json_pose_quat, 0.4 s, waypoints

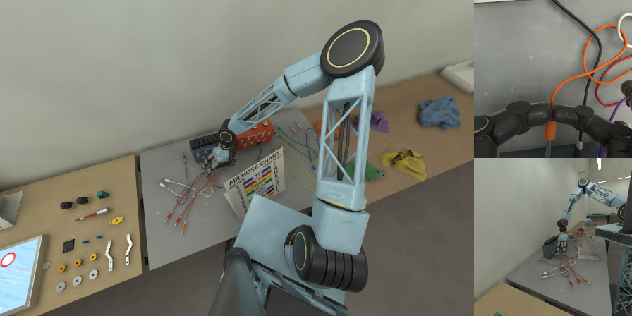R 313 461 32, -24 9 -97, -69 69 24, 0, tips 0 -14 158, 30 95 176, 0 9 160, -30 95 176. Camera -1 230 866, 42 18 -89, 40 -92 0
{"arm": {"position": [0.313, 0.461, 0.032], "rotation": [0.093, 0.386, -0.913, -0.090], "gripper": 0.000, "thumb": [0.000, -0.014, 0.158], "index": [0.030, 0.095, 0.176], "middle": [0.000, 0.009, 0.160], "ring": [-0.030, 0.095, 0.176]}}

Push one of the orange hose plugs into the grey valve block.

{"arm": {"position": [0.314, 0.463, 0.032], "rotation": [0.088, 0.391, -0.911, -0.094], "thumb": [0.000, -0.008, 0.154], "middle": [0.000, 0.000, 0.155]}}
